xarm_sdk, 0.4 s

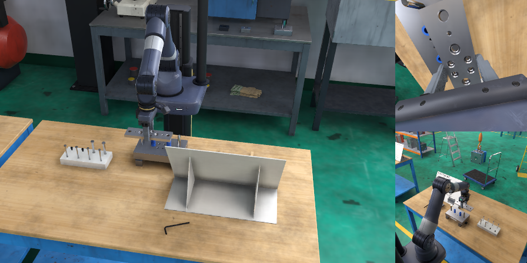R 575 49 981, 0 0 -100, 100 2 0, 56. Base. Camera 1956 489 1969, -82 -14 -56, -18 98 2
arm.set_servo_cartesian([574.5, 49.1, 980.6, -179.7, 0.0, 91.0])
arm.set_gripper_position(432)
base.move(0.0, 0.0, 0.0)

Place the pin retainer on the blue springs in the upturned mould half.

arm.set_servo_cartesian([557.1, 61.0, 981.8, -179.7, 0.1, 91.0])
arm.set_gripper_position(355)
